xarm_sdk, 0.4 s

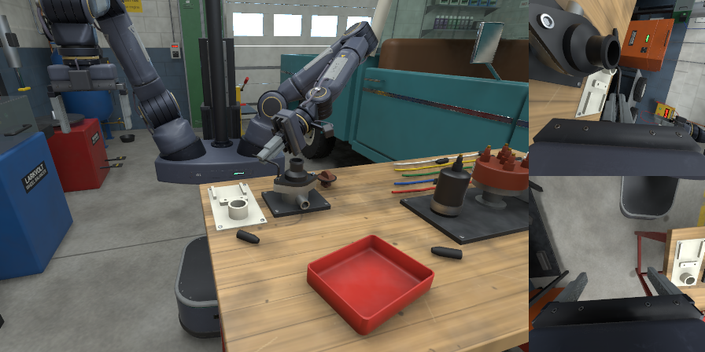R 445 -242 1037, 0 0 -100, -16 99 0, 110. L 442 118 946, 50 -73 -47, 28 -38 88, 4. Base. Camera 1081 46 1187, -91 10 -41, 11 99 0
right.set_servo_cartesian([445.5, -242.1, 1037.1, -179.8, -0.2, -170.8])
right.set_gripper_position(847)
left.set_servo_cartesian([442.3, 117.9, 946.3, 118.1, 1.0, 34.9])
left.set_gripper_position(34)
base.move(0.0, 0.0, 0.0)

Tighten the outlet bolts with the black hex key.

right.set_servo_cartesian([445.6, -242.0, 1037.1, -179.9, -0.2, -170.8])
left.set_servo_cartesian([442.3, 118.3, 956.5, 118.3, 0.8, 35.3])
left.set_gripper_position(0)
